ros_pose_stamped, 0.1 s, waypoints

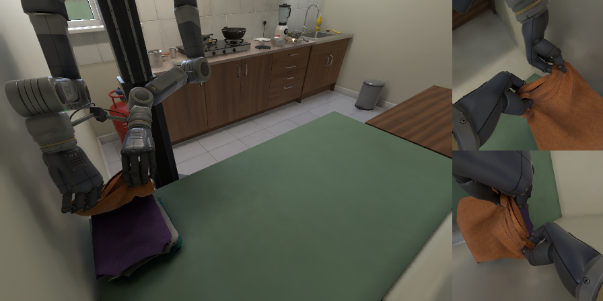R 514 -295 976, -17 -40 -90, 82 44 -36, 0, tips 21 46 121, 18 61 126, 5 56 125, -13 51 122, -28 53 109. L 508 -178 968, 40 -26 -88, -86 24 -46, 0, tips 15 -43 123, 24 -57 126, 5 -58 127, -12 -50 122, -28 -52 109. Base. Camera 958 -175 1354, -67 42 -61, 54 84 -2
right_pose: {position: {x: 0.5135, y: -0.2948, z: 0.9764}, orientation: {x: 0.479, y: 0.848, z: -0.224, w: 0.025}}
right_gripper: {position: 0.0000}
right_thumb: {thumb_x: 0.0211, thumb_y: 0.0455, thumb_z: 0.1215}
right_index: {index_x: 0.0182, index_y: 0.0614, index_z: 0.1263}
right_middle: {middle_x: 0.0045, middle_y: 0.0562, middle_z: 0.1253}
right_ring: {ring_x: -0.0127, ring_y: 0.0506, ring_z: 0.1218}
right_little: {little_x: -0.0280, little_y: 0.0526, little_z: 0.1095}
left_pose: {position: {x: 0.5077, y: -0.1778, z: 0.9678}, orientation: {x: -0.572, y: 0.784, z: -0.227, w: 0.087}}
left_gripper: {position: 0.0000}
left_thumb: {thumb_x: 0.0153, thumb_y: -0.0428, thumb_z: 0.1230}
left_index: {index_x: 0.0243, index_y: -0.0566, index_z: 0.1256}
left_middle: {middle_x: 0.0053, middle_y: -0.0576, middle_z: 0.1265}
left_ring: {ring_x: -0.0122, ring_y: -0.0499, ring_z: 0.1217}
left_little: {little_x: -0.0279, little_y: -0.0520, little_z: 0.1091}
base: {forward: 0.0000, left: 0.0000, turn_left: 0.000}

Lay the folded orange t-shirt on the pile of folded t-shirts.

right_pose: {position: {x: 0.5181, y: -0.2955, z: 0.9733}, orientation: {x: 0.479, y: 0.848, z: -0.224, w: 0.026}}
right_thumb: {thumb_x: 0.0207, thumb_y: 0.0750, thumb_z: 0.1031}
right_index: {index_x: 0.0199, index_y: 0.0340, index_z: 0.1143}
right_middle: {middle_x: 0.0049, middle_y: 0.0449, middle_z: 0.1194}
right_ring: {ring_x: -0.0126, ring_y: 0.0512, ring_z: 0.1217}
right_little: {little_x: -0.0278, little_y: 0.0535, little_z: 0.1095}
left_pose: {position: {x: 0.5116, y: -0.1773, z: 0.9651}, orientation: {x: -0.573, y: 0.784, z: -0.225, w: 0.083}}
left_thumb: {thumb_x: 0.0213, thumb_y: -0.0785, thumb_z: 0.1021}
left_index: {index_x: 0.0192, index_y: -0.0351, index_z: 0.1155}
left_middle: {middle_x: 0.0042, middle_y: -0.0432, middle_z: 0.1193}
left_ring: {ring_x: -0.0130, ring_y: -0.0506, ring_z: 0.1211}
left_little: {little_x: -0.0278, little_y: -0.0519, little_z: 0.1091}
base: {forward: -0.0003, left: -0.0007, turn_left: 0.000}
